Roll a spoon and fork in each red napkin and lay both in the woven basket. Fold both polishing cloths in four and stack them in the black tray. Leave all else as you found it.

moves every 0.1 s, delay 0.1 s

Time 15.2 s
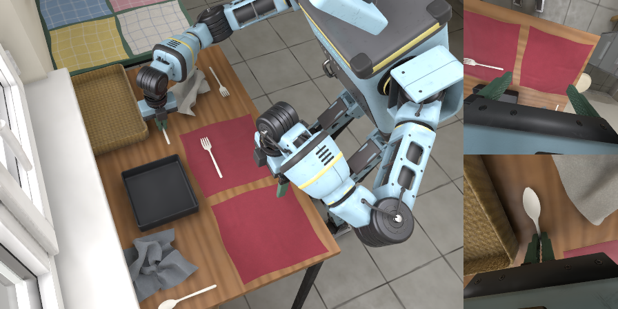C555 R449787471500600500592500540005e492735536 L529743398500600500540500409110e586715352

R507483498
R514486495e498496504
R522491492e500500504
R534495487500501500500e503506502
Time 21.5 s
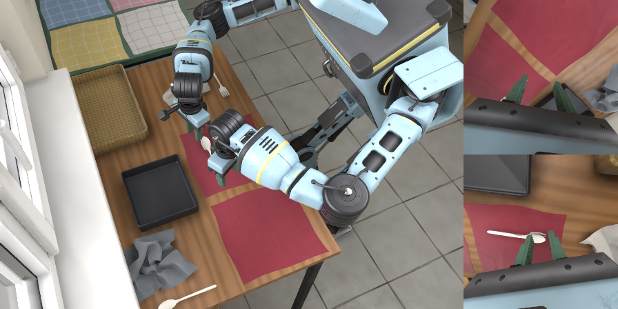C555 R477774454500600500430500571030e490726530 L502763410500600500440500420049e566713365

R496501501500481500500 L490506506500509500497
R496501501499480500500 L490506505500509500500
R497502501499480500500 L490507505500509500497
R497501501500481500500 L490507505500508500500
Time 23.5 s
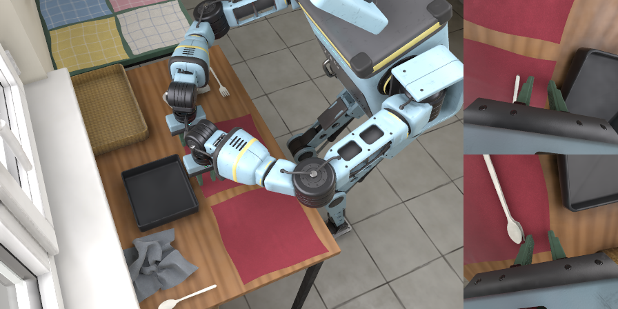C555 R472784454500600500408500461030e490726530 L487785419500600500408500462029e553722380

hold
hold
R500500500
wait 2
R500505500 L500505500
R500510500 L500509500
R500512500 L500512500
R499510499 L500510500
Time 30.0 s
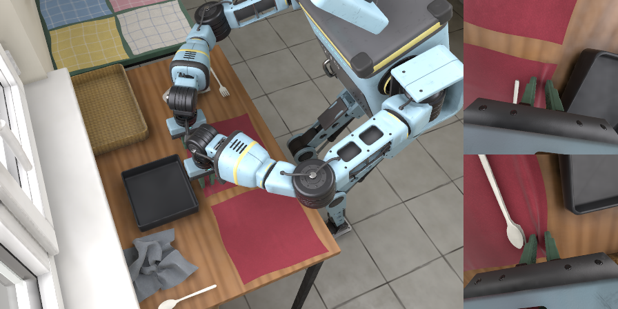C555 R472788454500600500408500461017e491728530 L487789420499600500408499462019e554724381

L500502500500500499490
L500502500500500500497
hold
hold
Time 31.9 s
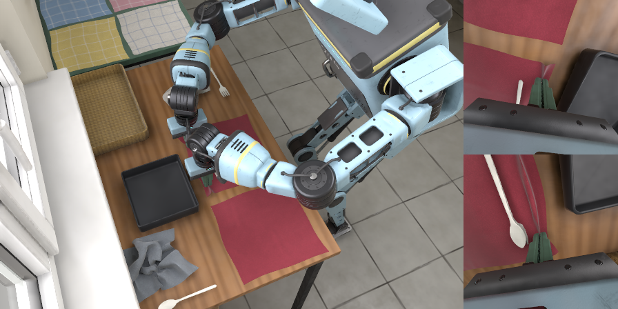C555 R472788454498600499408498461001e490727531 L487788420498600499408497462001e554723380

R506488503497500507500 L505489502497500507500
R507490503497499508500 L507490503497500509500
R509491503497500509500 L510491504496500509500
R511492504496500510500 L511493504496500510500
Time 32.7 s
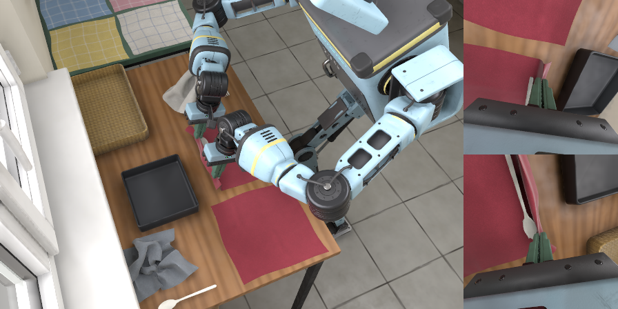C555 R479780457472595488412470463001e489725542 L494781422472595488412469464001e561722371

R511502504496500511500 L511503504495500510500
R508502504497500508500 L508503503497500507500
R504503503 L504502502498500504500
R501501500 L501501500
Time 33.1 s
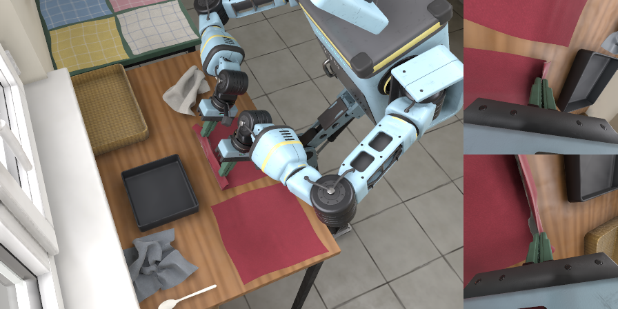C555 R484781459458589482418454465001e489728545 L498782424458589483418454466001e564723369

L500500500500500500500
hold
L500500500
hold
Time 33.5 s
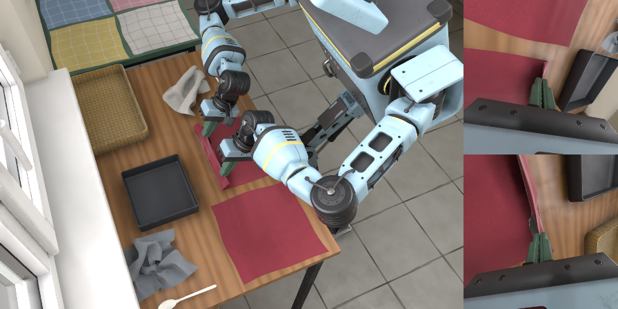C555 R484781459457589482418454465001e489728545 L499782425457588482418453466001e564723369

R500500500499500501500 L501501500500500501500
R502501501498500504500 L502502500498500503500
R504503502497500507500 L504503501497500506500
R505505503497501509500e501504501 L505504502496500509500
R506505503496501510500 L506505502495500511500
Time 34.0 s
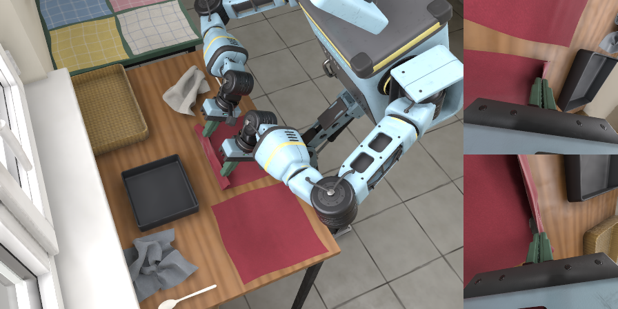C555 R485782459453586480421448467001e490729546 L499783425453586480421449467001e564724369

R505504502496500510500 L506505501496499510500
R505504502497500508500 L505504501497500508500
hold
hold
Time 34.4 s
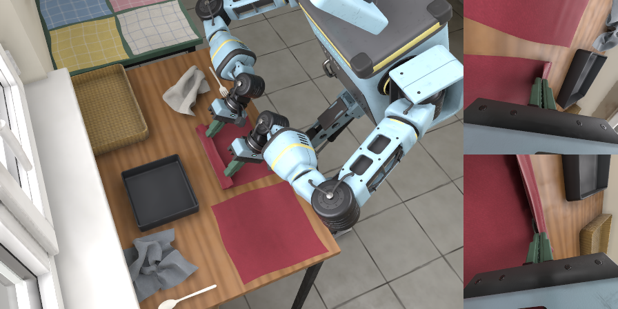C555 R487784460441577475429436470001e491732546 L502784426441577476429436470001e566728369

L500500500
hold
R500500501500500500514 L500500500500500500515
R500500501500500500512 L500500500500500500512
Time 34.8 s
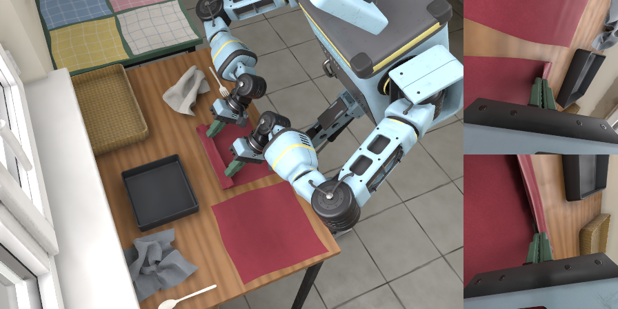C555 R487784460441577475429436470001e491732546 L502785426441577475429436471001e566728369

hold
hold
hold
hold
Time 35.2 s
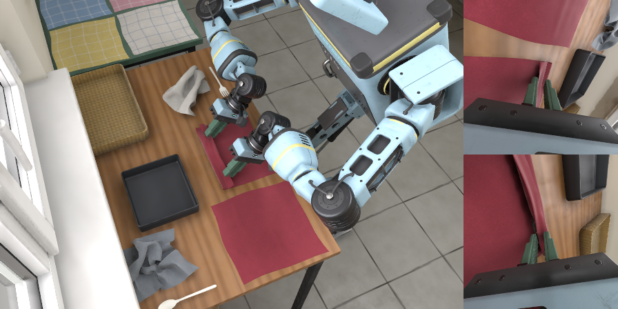C555 R487784460441577475429436470013e491732546 L502785426441577475429436471013e566728369

hold
R502499501501500499500 L503499501500500499500
R505497502501500498503 L505497502501500497503
R508494503501500496500 L507494503502500496500
R508492503502500494511 L508492503502500494511
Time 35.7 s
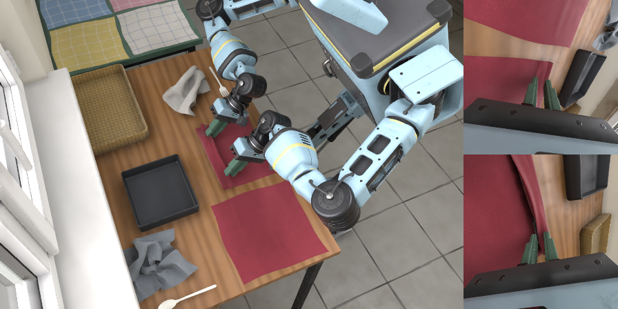C555 R488783461442578476428437470014e491732546 L503784426442578476428437470014e566728369

R507491503504500490500 L507491503504499490500
R505490502506500487505 L505490503506499487505
R503491501505500488500 L504491502505500488500e496487498
R502493500504500491500 L502493501504500491500
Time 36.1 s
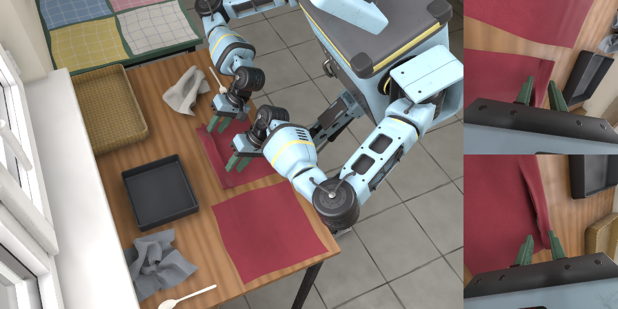C555 R491780462453586481420449467030e490729546 L506780428453586480421449466030e565725369

R501496501502500495500 L501495500502500495500
L500498500
hold
hold
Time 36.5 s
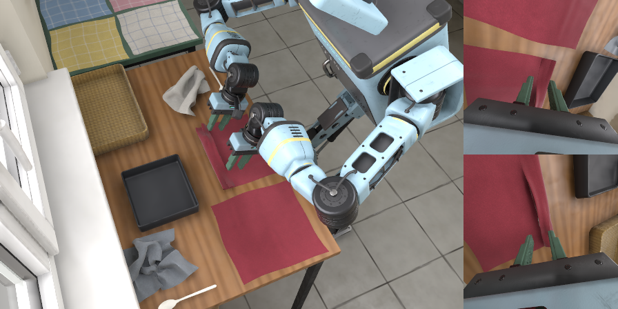C555 R492778462461590484416457465030e489727546 L506778428461591484417457465030e564722368

R496500500502500496497 L498500497502500496497
R491500501504500492494 L495500493504500492500
R485501501505500488500 L491500489505500488500
R482502502506500484497 L489502487506500484494
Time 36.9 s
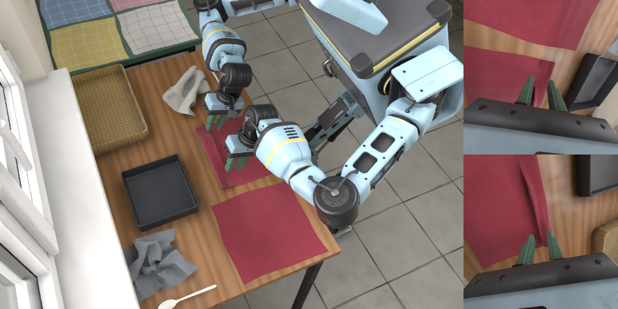C555 R489778463468594487413465464024e489727546 L505778426468594487414465464027e565721368

R480501502506500483500e498491496 L488502486507500483500
R481503502506499483500 L489504486507500484500
R484512501506499486500 L490512488507500486500
R489522501505500489500 L492521491505500489500
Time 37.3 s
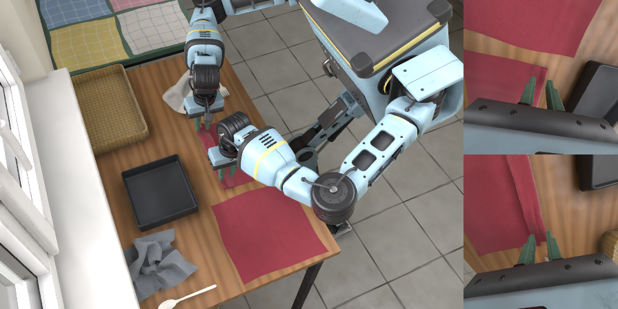C555 R481779463492600496408491461021e488724544 L500780420492600496408491461021e563720369

R493522501503500494500 L495521495503500494500
R497517500500500498500 L498517498
R500511500 L500511500
R500507500 L500506500
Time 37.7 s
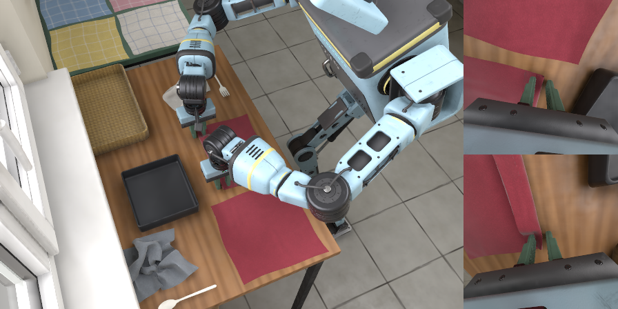C555 R479788463500600500408500461021e489727541 L499789418500600500408500461021e561724372

R500503500
hold
hold
hold
L500502500
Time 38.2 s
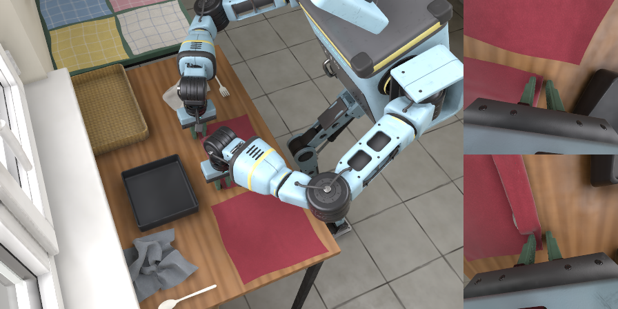C555 R479788463500600500408500461021e490728541 L499789418500600500408500461021e561724372

hold
hold
hold
hold
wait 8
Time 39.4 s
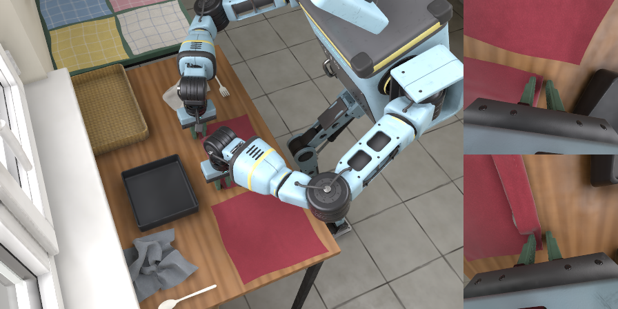C555 R479788463500600500408500461021e489728541 L499789418500600500408500461021e561724372

hold
hold
hold
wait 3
R500502500500500500493 L500502500500500500493
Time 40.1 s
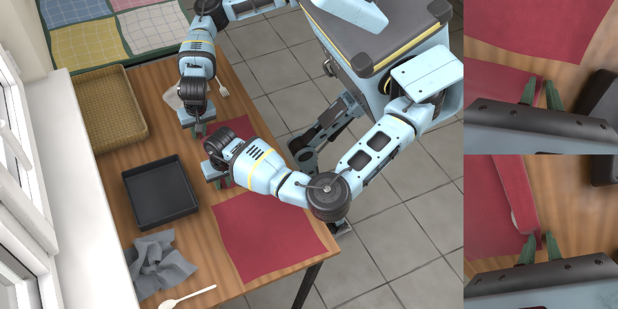C555 R479788463500600500408500461021e489728541 L499789418500600500408500461021e561724372

L501502500
R501502501500500500494 L501502500500500500489
L501502500
R501502501500500500495 L501502500500500500495
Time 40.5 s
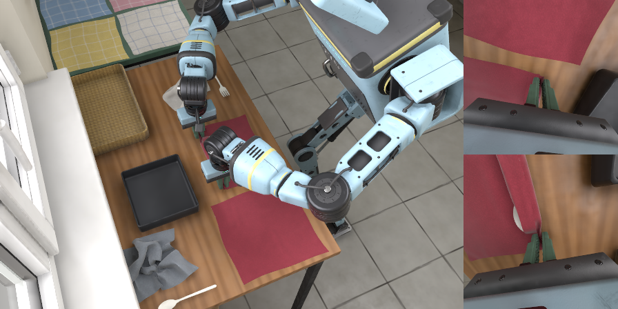C555 R479788464500600500408500461007e490728541 L499789418500600500408500461007e561724372

L502502500
R502502501
hold
hold
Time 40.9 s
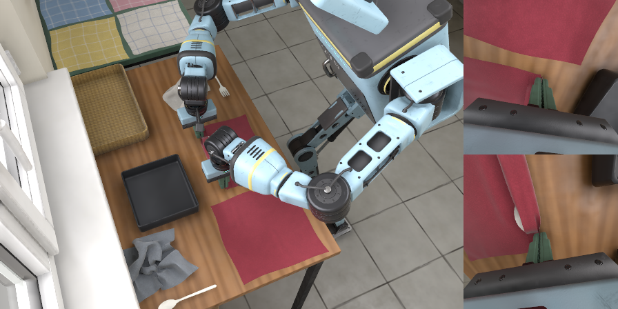C555 R479788464500600499408500461001e490728541 L499789418500600500408500462002e561724372

hold
hold
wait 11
R501499501500500502500 L501500500499500502500
R501496502499500504500 L502497499498500505500
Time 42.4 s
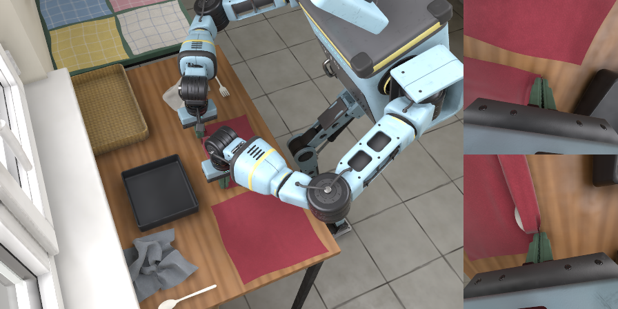C555 R480788464500600499408500461001e490728542 L499789418500600500408500462002e561724372

R501492502497501507500 L502493499497500507500
R502490502496501510500 L501491500496500509500
R503490502495500513500 L502490500494500512500e507492490
R504491502494500515500e499495512 L505491501493500515500
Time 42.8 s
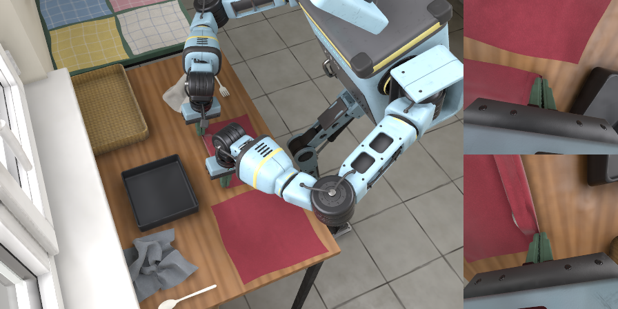C555 R480786464490599496408489462001e489727545 L500786418490599496408490462001e564723369

R506492503494500516500 L507492502493500516500
R507493503494500515500 L508494503494500515500
R509495504494500515500 L509495503494500515500
R510496504495500515500 L510496504493500514500
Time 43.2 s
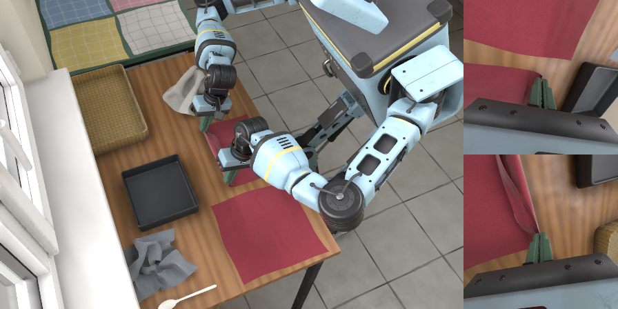C555 R483782465468594486413465464001e489726550 L502783419468594487413465464001e568722365

R511497505495500514500 L511498504493499514500
R510498505495500513500 L510499504494499513500
R509500504495500512500 L509500504495500512500
R509502503495500511500 L509502503496500511500
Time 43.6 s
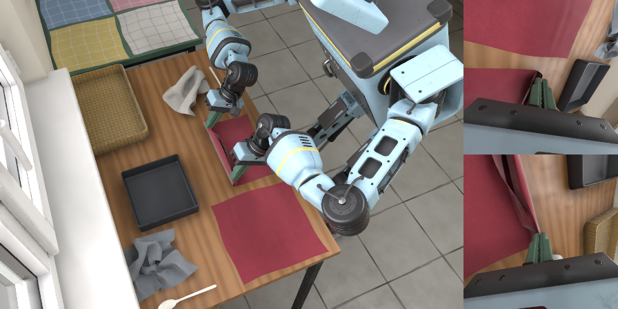C555 R487780467450584479423445467001e490729553 L507781421449583478423445468001e570725364

R507502503497501509500 L507503502497500508500
R505503503498501506500 L505502501497500506500
R502501502499500503500 L503501501
R501501501
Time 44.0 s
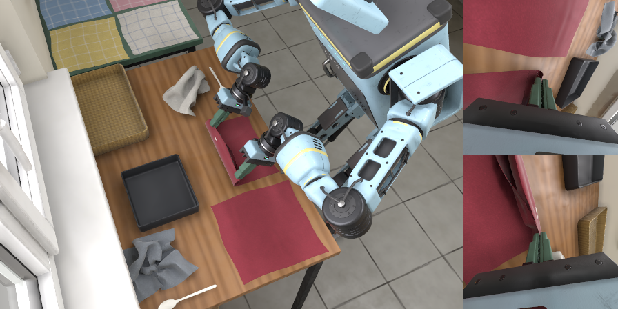C555 R490781468439575475431434471001e492733553 L510782422439575475431434471001e572728365

hold
hold
hold
hold
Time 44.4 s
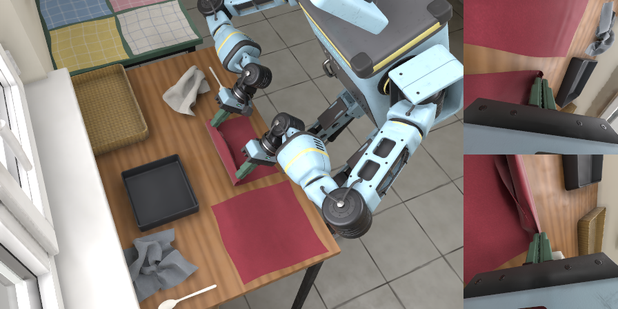C555 R490781469438574474431433471001e492733554 L510782422438574474431433471001e572729365

hold
hold
R502501501499500502500 L502501501499500502500
R505502502499500503500e500501499 L505502502499500503500
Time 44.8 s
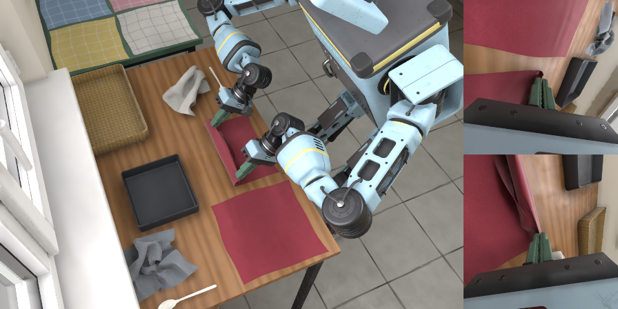C555 R490781469439575474431433471001e492733554 L510782422438575474431433471001e572729365

R507504504499500504500 L508504503498500504500
R508504504498501505500 L508505503498500505500
R508505504498501505500 L508506503498500505500e500506503
R507505503499500504500 L507505502
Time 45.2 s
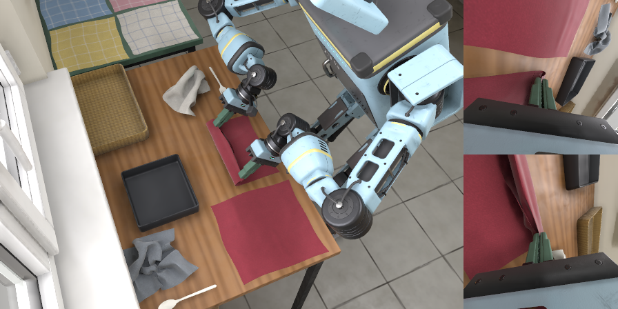C555 R493783470434570472435429473001e493735553 L513783423434570473435429473001e572731365

R504505502 L505504501499500502500
R503505502499500501500 L503504501
L502503501499500501500
hold
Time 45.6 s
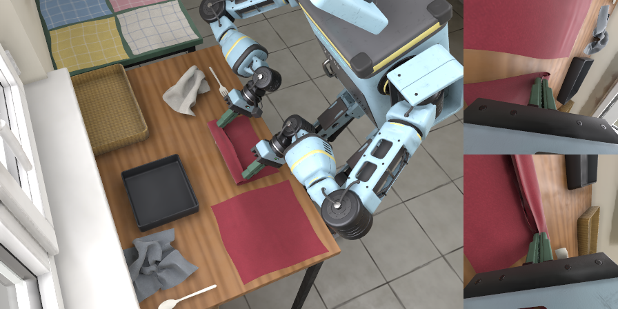C555 R495785471432567471438426474001e494737553 L515785424432567472438426474001e573733366

hold
L500500499
R499500500500500500514 L500500499500499500515
R499500500500500500510 L500500499500499500510
